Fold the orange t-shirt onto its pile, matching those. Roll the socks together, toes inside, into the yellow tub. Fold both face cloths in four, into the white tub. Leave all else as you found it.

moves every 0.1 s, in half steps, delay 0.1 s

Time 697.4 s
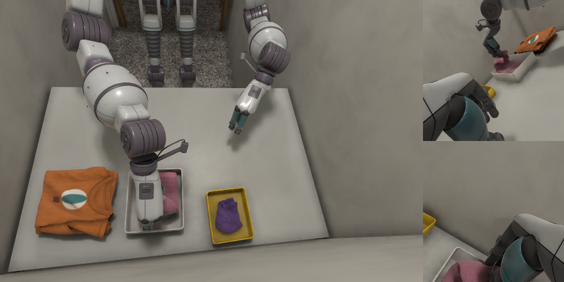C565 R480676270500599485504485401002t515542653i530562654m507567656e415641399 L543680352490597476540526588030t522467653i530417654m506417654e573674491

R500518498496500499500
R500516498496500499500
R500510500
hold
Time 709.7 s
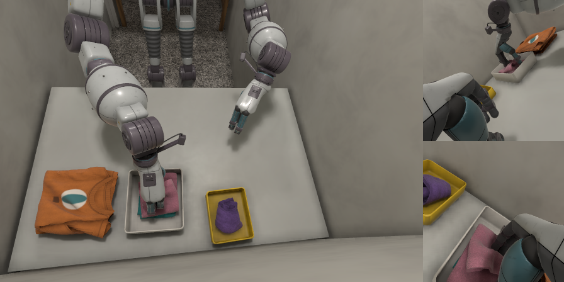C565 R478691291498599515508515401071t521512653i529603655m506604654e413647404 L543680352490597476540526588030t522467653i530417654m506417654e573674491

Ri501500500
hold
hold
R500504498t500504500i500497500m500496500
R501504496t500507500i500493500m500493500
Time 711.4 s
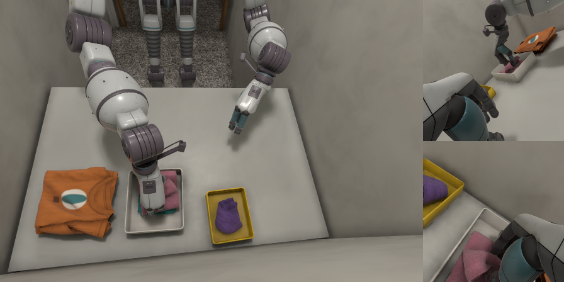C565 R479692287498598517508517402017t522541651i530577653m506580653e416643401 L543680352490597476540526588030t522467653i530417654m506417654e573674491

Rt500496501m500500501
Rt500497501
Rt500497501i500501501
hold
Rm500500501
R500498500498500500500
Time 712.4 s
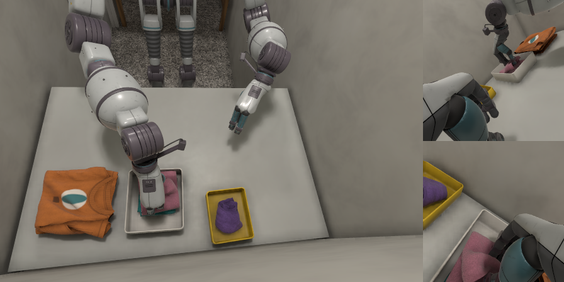C565 R479690287498599515508515401023t522535653i530578654m506580654e415644401 L543680352490597476540526588030t522467653i530417654m506417654e573674491

R500478500490500499500t500499501e481504505
R500480500492500499500
R500484500
R500496500498500500500t500501500m500499500
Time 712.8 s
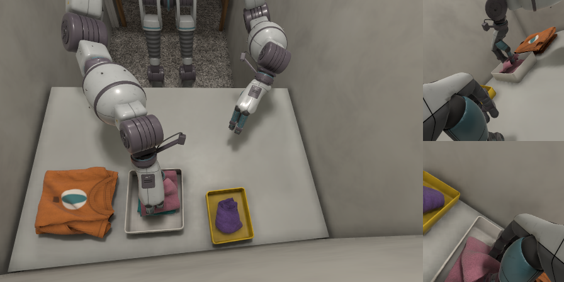C565 R479686286499600509508509401025t521534653i530578654m506580654e412645402 L543680352490597476540526588030t522467653i530417654m506417654e573674491

hold
hold
hold
Ri500499500
hold
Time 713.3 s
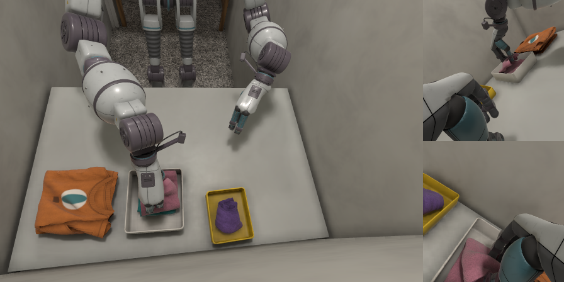C565 R479685286500600507508507401024t521534653i530578654m506579654e412645402 L543680352490597476540526588030t522467653i530417654m506417654e573674491

R500496502496500499500
R500492502492500501500
R500490502486500500500
R502486500482500497500
R500486502480500497500
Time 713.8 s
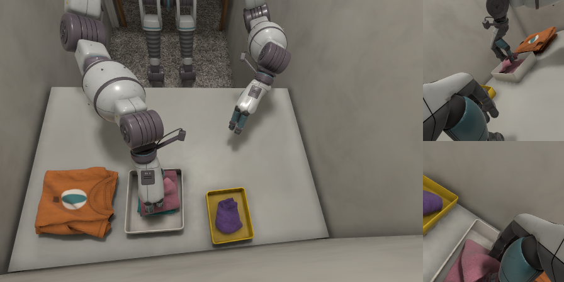C565 R479684286499600503508503400024t521534653i530577654m506579654e410647404 L543680352490597476540526588030t522467653i530417654m506417654e573674491

R500486502482500499500
R500490502486500500500
R500490500488500498500
R500496500
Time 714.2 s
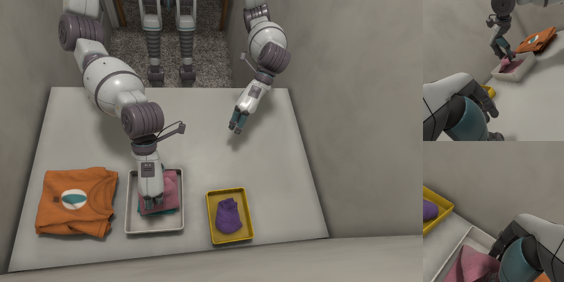C565 R479680286501599489508489401024t521534653i530577654m506579654e406650408 L543680352490597476540526588030t522467653i530417654m506417654e573674491

hold
hold
hold
hold
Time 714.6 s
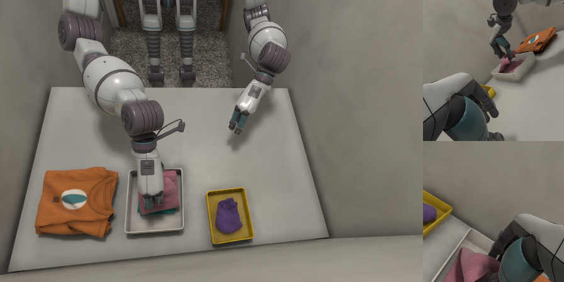C565 R479680286501599486507486401024t521534653i530577654m506579654e406651409 L543680352490597476540526588030t522467653i530417654m506417654e573674491

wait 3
R501500496i500501500m500501500
R501500492t500495500i500507500m500507500
R501498490t500489500i500515500m500514500
R499498492t500487500i500516500m500515500
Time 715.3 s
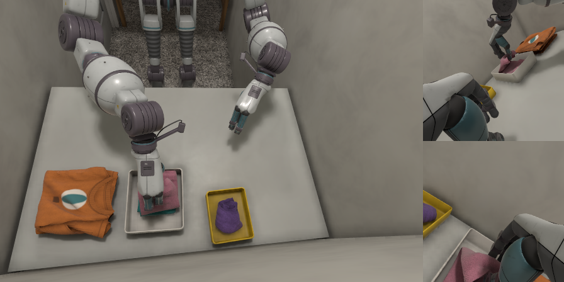C565 R479679285501599487507486401027t521533653i530580654m506581654e406651408 L543680352490597476540526588030t522467653i530417654m506417654e573674491

R499500492
R500500490
R501500490
R501498490
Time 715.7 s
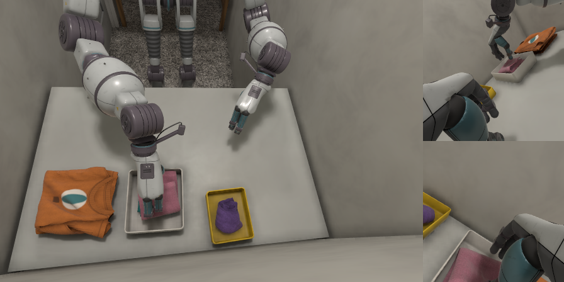C565 R479679284501599487507487401054t521521653i530595654m506596654e407650407 L543680352490597476540526588030t522467653i530417654m506417654e573674491

hold
hold
hold
hold
hold
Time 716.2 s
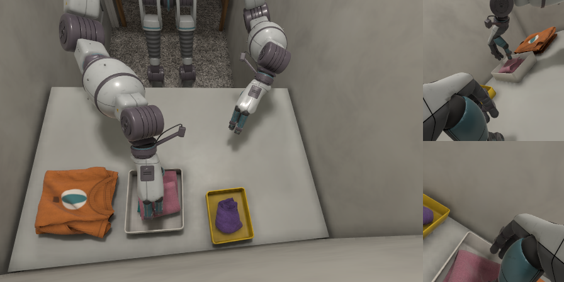C565 R479679282501599487507486401055t521520653i530596654m506596654e408649406 L543680352490597476540526588030t522467653i530417654m506417654e573674491

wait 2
R499500508502498500500t500505500i500497500m500496500
R496500516506498501500i500496500m500495500
R495500521510498501500t500502500i500499500m500499500
R494500523514496502500t500505499i500498500m500499500
R496502528516494502500t500501500i500499500m500499500
